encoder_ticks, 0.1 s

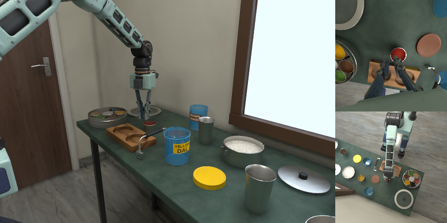R joints -8 44 4 81 -3 55 -12, 601 110 79, 0 0 -100, 42 -91 0, 16. Torso joints 323. Camera 76 -593 375, 66 69 -31, 72 -69 0
1954,2554,2094,2966,2010,2676,1916,16,323

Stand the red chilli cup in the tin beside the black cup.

1954,2563,2094,2965,2009,2667,1916,16,323
